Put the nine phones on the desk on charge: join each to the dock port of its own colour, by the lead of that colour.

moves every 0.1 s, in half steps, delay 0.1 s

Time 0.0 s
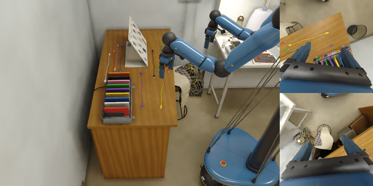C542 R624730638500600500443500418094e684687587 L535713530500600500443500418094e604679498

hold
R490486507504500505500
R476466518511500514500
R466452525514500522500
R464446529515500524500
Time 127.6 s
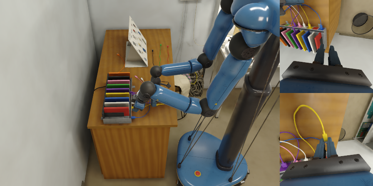C542 R515767517492593465523468408011e598707556 L490735481474590535479530407018e581708456

R468486523480530502500 L520524569521512494500
R470486524480530502500 L522524569521512492500
R471486526480532500500 L522522569519512492500
R473486528477532499500 L524520569519510494500
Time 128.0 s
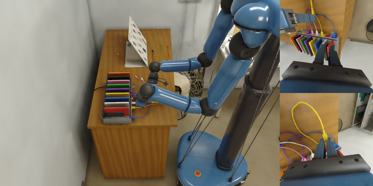C542 R508764522482587453502453412011e598708559 L495740496484585551473545415018e582708457

R476484531477530499500 L524522569521510494500
R476482533477528499500 L527522570521512494500
R479482535477528499500 L526520568521510494500
R479482537479530498500 L526520566521510494500
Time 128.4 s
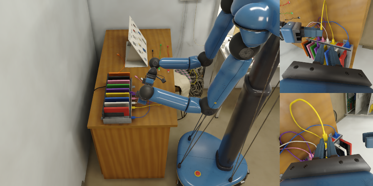C542 R503761529472578444482439423011e599708561 L501745512492577564469559426018e583708458

R481480535479528498500 L527518562519510494500
R484482530482524500500 L523514554515508495500
R491490518490514500500 L513508532510504498500
R499496504496504499500 L504502509504500499500
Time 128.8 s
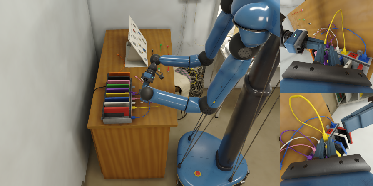C542 R499757536461570440468429438011e601708563 L506749525500568573467569436018e583708459

hold
hold
R500500500 L500514518500502500500
L499530537
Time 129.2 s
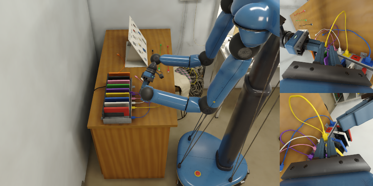C542 R499757536461570439467428439011e601708563 L506749525500567574467570436018e582708460

L499530537
L500524529
L500520520
L501514514
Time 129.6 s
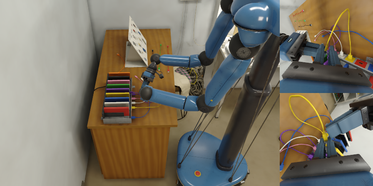C542 R499757537461570439467428439011e601708563 L506756533501567574467570437018e580707462

L502506508
hold
L500500500498500500500
L500500500498500500482
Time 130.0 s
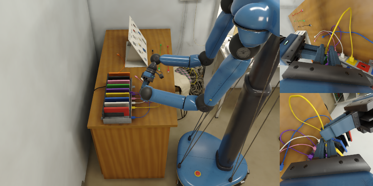C542 R499757537461570439467428439011e601708563 L506757534500567574467570437018e580707462

L500498500
hold
hold
hold
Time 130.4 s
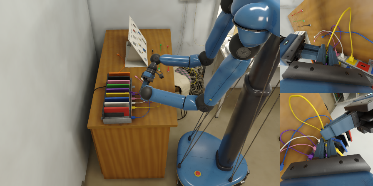C542 R499757537461570439467428439011e601708563 L506757534500568573467569436006e580707462

hold
hold
hold
R500500500500500500512
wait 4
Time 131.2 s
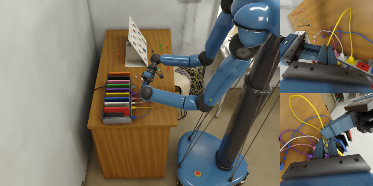C542 R499757537462570439467428439023e601708563 L506757534500568573467569436006e580707462

hold
R506488509
R518466529 L500500500
R530462547505494503500 L498500500498500500500
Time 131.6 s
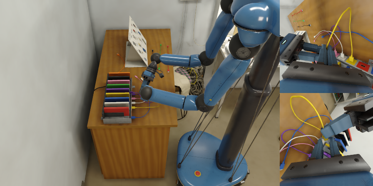C542 R501753540461570439467428439023e602708563 L506757534500568573467569436006e580707462

R534474556509484506500 L494498499494498499500
R532492559514476507500 L490496500488496500500
R528506558516472509500 L488496500486494501500
R525514554517470511500 L488496500485494499500
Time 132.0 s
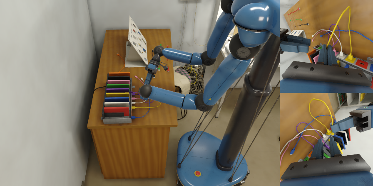C542 R508751552467573441482433428023e604709565 L504757534498573568468564430006e578706464

R525516552517470511500 L487496498485494499500
R527514552517470511500 L488496500486494501500
R529514553516470509500 L488496500486494501500
R527514554516468509500 L488494500486494501500
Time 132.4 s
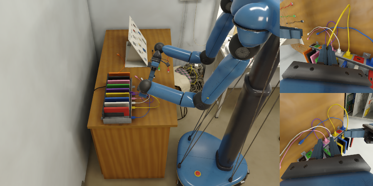C542 R514754564474578443505442419023e603708567 L501756534495580560472556422006e576706466

R525514554517468511500 L488494500486494501500
R528514556517470511500 L488496500484492503500
R530514555514470509500 L487496498484492503500
R528512556514470509500 L490496500486492503500
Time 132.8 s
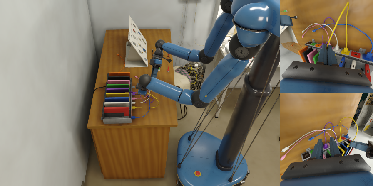C542 R520757576480582447529453417023e602708569 L498755534491586550475546415006e574705468

R528512556517468511500 L490496500486492503500
R530512555515468511500 L490496500486492503500
R528512556514470509500 L488496500486492503500
R528512558514468509500 L488496500486492503500
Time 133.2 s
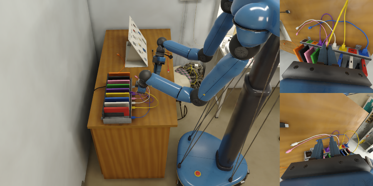C542 R526760589485586452552465422023e601707572 L496754534486591540480537409006e573704471

R530512557514468509500 L490496500486492503500
R530512557514468509500 L490496500486492503500
R528510558514468509500 L490496500487492505500
R530508557514468509500 L492496500485490505500
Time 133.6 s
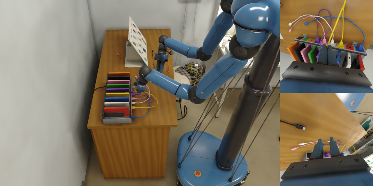C542 R532763601490590458572478435023e600707575 L493754534482594529485527405006e571703474

R532510557514468509500 L492496500485490505500
R530510557514468509500 L490496500487492505500
R528508560514468507500 L490496500487492507500
R528508558514468507500 L492496500487490507500
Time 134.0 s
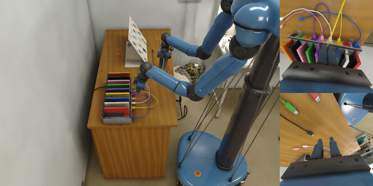C542 R539765614493593465587489453023e600706579 L491753534476596517491516402006e569701477

R530508557514468509500 L492496500487490507500
R532508557514468509500 L490496500489492506500
R532508559514468507500 L490494500489492506500
R530508557512468508500 L490494500487490509500
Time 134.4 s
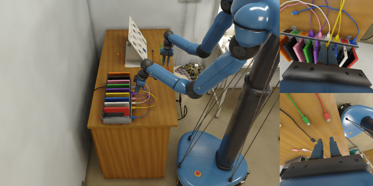C542 R546767627494596473597499475023e600706582 L489752534471595507497506400006e568700480

R528506556512468508500 L490496500487490509500
R521504543511476504500 L494498501491494506500
R510502518
R503500504502498500500 L500498498
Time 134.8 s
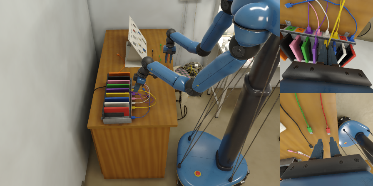C542 R550768636495597478600503492023e600705584 L487752535466594499502500400006e568699483

L500498498
hold
hold
L500526502
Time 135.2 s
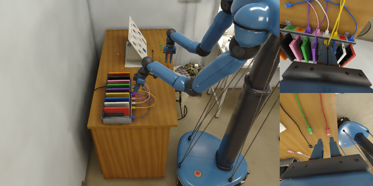C542 R550768636495598478600503492023e600705584 L487751534466594499502500400006e568699483

L500550502
L500552502500500502500
L498544502
L500536500
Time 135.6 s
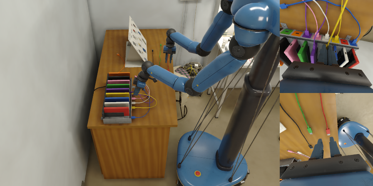C542 R550768636495598478600503492023e600705584 L487762535466594499502500400006e567698483

L500526500502500500500
L496518499
L492512500
L494506499
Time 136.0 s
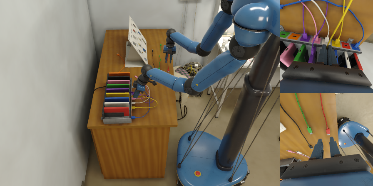C542 R550768636495598478600503492023e600705584 L486767535466594500502500400006e566698484

L494500499
L492498500
L492498500
L492500500500500502500
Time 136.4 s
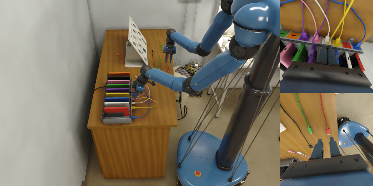C542 R550768636495598478600503492023e600705584 L485767535466594500502500400006e565697484

L489500498
L485500499499500504500
L482500500
L477500499501500506500
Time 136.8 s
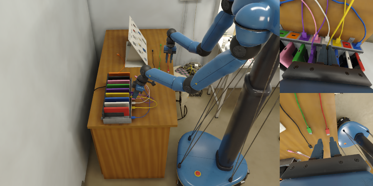C542 R551768636495598478600504492023e601705584 L485767535466594499502500400006e564696485

L473500499
R496502499500500500500 L471500500
L469500500499498506500
hold
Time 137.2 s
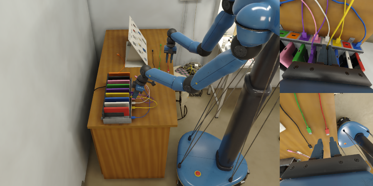C542 R551768636494597478600504492023e601705584 L485767535466594499502500400006e564696485

L471500500
L477500499503500504500
L485498499502500502500
L489500498
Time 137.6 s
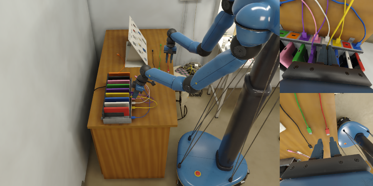C542 R551768636494597478600504492023e601705584 L485767535467594500502501400006e564696485

R496500501 L492500500
hold
hold
L487500498
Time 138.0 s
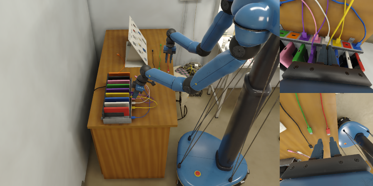C542 R550768636495597478600504492023e600705584 L485767535466594500502500400006e564697485

L485500499
L485500499
L485500499500500502500
hold
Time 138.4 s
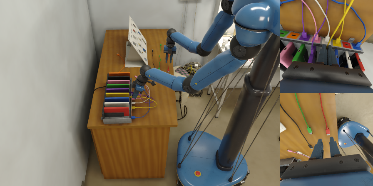C542 R551768636494597478600504492023e601705584 L485767535467594500502500400006e564696485

L485500499
hold
L492502500
L496504499
hold
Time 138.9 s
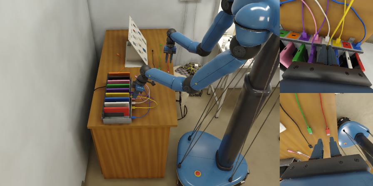C542 R550768636495597478600504492023e600705584 L485767535466594500502501400006e565697485

L496504499
hold
hold
L500498500
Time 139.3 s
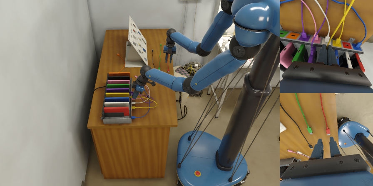C542 R550768636495597478600504492023e600705584 L485768535466594500502500400006e565697485

L504498499
L506498499
L508496498
hold
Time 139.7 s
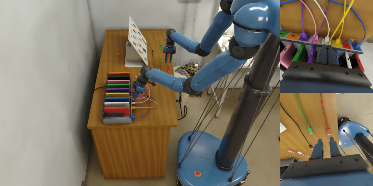C542 R550768636495598478600504492023e600705584 L486767535466594500502501400006e566698484

hold
hold
hold
hold
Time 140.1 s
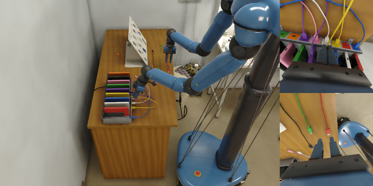C542 R550768636495597478600504492023e600705584 L486767535466594500502501400006e566698484

L500500500
hold
L500500502
L498500502498500498500
L496500501
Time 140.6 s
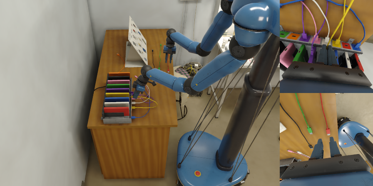C542 R550768636495598478600504492023e600705584 L486767535466594499502500400006e565697484

L494498499500500500500
L494500499
L494500499
L491500498500500502500
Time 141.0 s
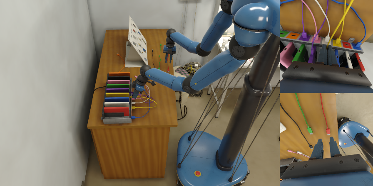C542 R550768636495597478600504492023e600705584 L485767535466594499502500400006e564696485

L487498498
L484500499501500504500
L479500498499500506500
L473500499
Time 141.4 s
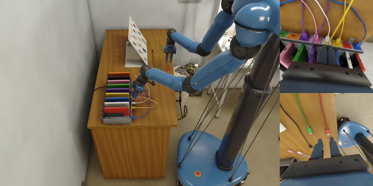C542 R551768636494597478600504492023e601705584 L485767535466594499502500400006e564696485

L471498500501498506500
L469500498
R494502499
hold
L473500499
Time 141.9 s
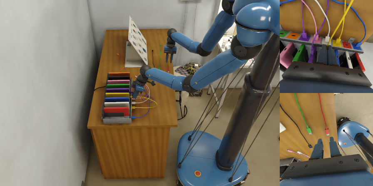C542 R551768636494597478600504492023e601705584 L485767535466594499502500400006e563696485

L482498500501500504500
L487498498500500502500
L489498498
L491500498
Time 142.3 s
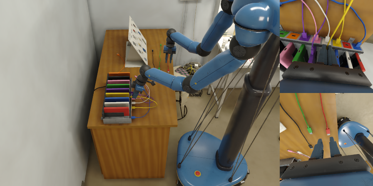C542 R550768636495597478600504492023e600705584 L485767535467594499502500400006e564696485

hold
L489498498
L485498499
L484498499
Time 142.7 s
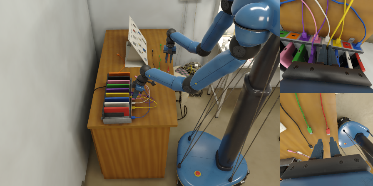C542 R550768636495597478600504492023e600705584 L485767535467594499502500400006e564696485

L484500499500500502500
hold
L485500499
hold
